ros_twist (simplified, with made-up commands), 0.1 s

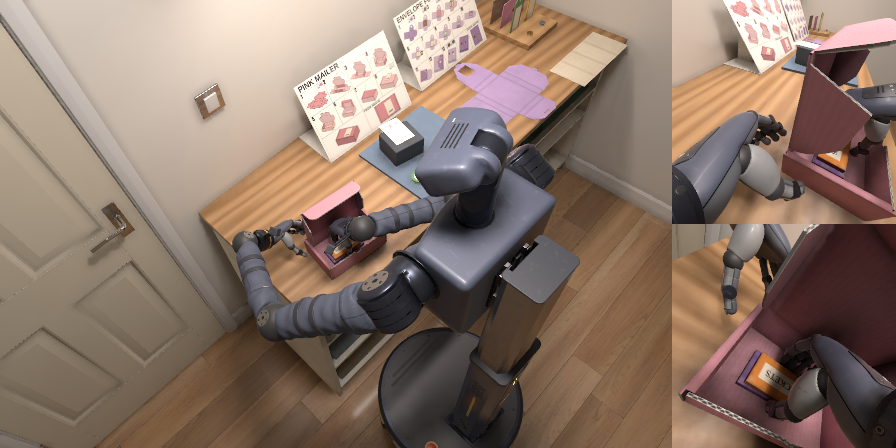R 457 43 849, 0 0 -100, 99 -12 0, 59, tips 15 10 125, 21 84 125, 4 83 125, -13 85 122, -27 85 109. L 535 125 877, -50 -41 -77, -63 78 0, 72, tips 15 -4 124, 21 -90 125, 4 -90 126, -13 -91 121, -27 -93 108. Base. Camera -248 535 2184, 48 -33 -82, -68 -73 -11

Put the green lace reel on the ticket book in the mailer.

right_twist: {linear: {x: 0.002, y: 0.002, z: 0.037}, angular: {x: 0.00, y: 0.00, z: 0.00}}
right_gripper: {position: 0.059}
right_thumb: {thumb_x: 0.000, thumb_y: 0.000, thumb_z: 0.000}
right_index: {index_x: 0.000, index_y: 0.000, index_z: 0.000}
right_middle: {middle_x: 0.000, middle_y: 0.000, middle_z: 0.000}
right_ring: {ring_x: 0.000, ring_y: 0.000, ring_z: 0.000}
right_little: {little_x: 0.000, little_y: 0.000, little_z: 0.000}
left_twist: {linear: {x: 0.000, y: 0.000, z: 0.000}, angular: {x: 0.00, y: 0.00, z: 0.00}}
left_gripper: {position: 0.072}
left_thumb: {thumb_x: 0.000, thumb_y: 0.000, thumb_z: 0.000}
left_index: {index_x: 0.000, index_y: 0.000, index_z: 0.000}
left_middle: {middle_x: 0.000, middle_y: 0.000, middle_z: 0.000}
left_ring: {ring_x: 0.000, ring_y: 0.000, ring_z: 0.000}
left_little: {little_x: 0.000, little_y: 0.000, little_z: 0.000}
cmd_vel: {linear: {x: 0.000, y: 0.000}, angular: {z: 0.00}}
